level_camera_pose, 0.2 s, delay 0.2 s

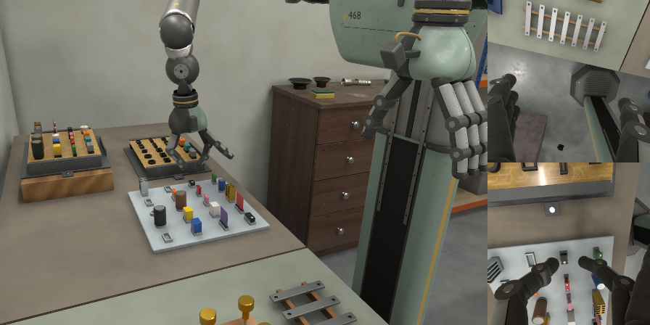R -119 373 935, 7 100 4, 91 -8 41, 24, tips 0 -22 145, 23 99 133, 0 20 146, -23 96 135. L 228 161 491, 1 100 -1, -55 1 84, 126, tips 0 76 145, 23 -74 147, 0 -74 147, -23 -74 147. Base. Camera 433, 1 37 93, 100 -3 0
R470593484507600504591492541024t500500500i500500500m500500500r500500500 L557540373501600499445501584126t500500500i500500500m500500500r500500500 B500500500

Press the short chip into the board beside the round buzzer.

R471600479507600503591492541025i500504497m500501500r500507495
